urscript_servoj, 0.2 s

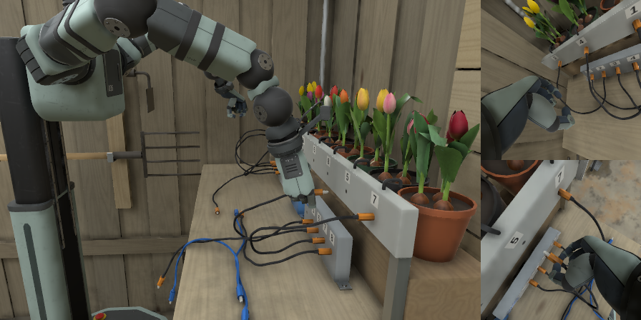R joints 113 45 40 78 42 -12 53, 604 -348 958, 42 60 -69, 0 -76 -65, 2, tips 16 29 90, 15 48 92, 5 38 52, -9 37 46. L joints 132 30 41 121 70 13 31, 484 261 1031, 0 0 -100, -77 -64 0, 12, tips 14 -22 90, 14 -57 91, 6 -37 63, -8 -34 55. Torso joints 799. Base. Camera 429 -961 1198, 5 96 -26, 100 -6 -1
servoj([1.9666, 0.7848, 0.6944, 1.3616, 0.7336, -0.2083, 0.9191]) # right
rq_move(250) # right
set_thumb([0.016, 0.029, 0.090]) # right
set_index([0.015, 0.048, 0.092]) # right
set_middle([0.005, 0.038, 0.052]) # right
set_ring([-0.009, 0.037, 0.046]) # right
servoj([2.3125, 0.5178, 0.7107, 2.1059, 1.2199, 0.2246, 0.5341]) # left
rq_move(217) # left
set_thumb([0.014, -0.022, 0.090]) # left
set_index([0.014, -0.057, 0.091]) # left
set_middle([0.006, -0.037, 0.063]) # left
set_ring([-0.008, -0.034, 0.055]) # left
set_torso([0.799])
set_base([0.000, 0.000, 0.0000])

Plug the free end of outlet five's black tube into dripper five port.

servoj([1.9674, 0.7854, 0.6944, 1.3655, 0.7341, -0.2059, 0.9201]) # right
rq_move(255) # right
set_thumb([0.017, 0.042, 0.083]) # right
set_index([0.018, 0.035, 0.084]) # right
set_middle([0.005, 0.037, 0.052]) # right
set_ring([-0.009, 0.038, 0.046]) # right
rq_move(216) # left
set_index([0.014, -0.058, 0.091]) # left
